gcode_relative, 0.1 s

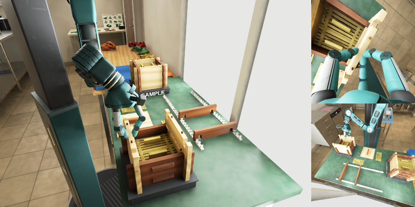R -28 -374 193, -12 -23 -97, -89 45 0, 8, tips 0 -21 152, 7 4 147, -7 4 147. Base. Camera -263 -769 562, 58 64 -50, 73 -68 -2

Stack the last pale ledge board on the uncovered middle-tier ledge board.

G91 G1 X0.0 Y-0.4 Z-3.6 A0.0 B0.0 C0.0 S0.0
